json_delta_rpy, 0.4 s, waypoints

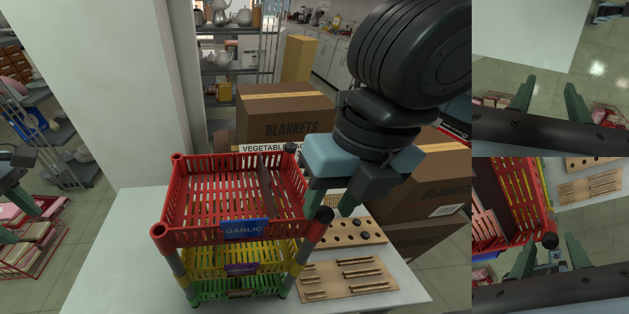R 302 -167 421, 0 1 -100, -5 -100 -1, 45. L 384 347 354, -1 0 -100, -100 4 1, 45. Base. Head -7 40. Camera 155 -11 660, 76 -10 -64, -13 -99 0

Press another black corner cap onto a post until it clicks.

{"right": {"position": {"x": 18.6, "y": -36.6, "z": 27.8}, "rotation": {"roll": 0.0, "pitch": -0.1, "yaw": 5.2}}, "left": {"position": {"x": -0.1, "y": 0.2, "z": -0.7}, "rotation": {"roll": 0.0, "pitch": 0.1, "yaw": 0.0}}}
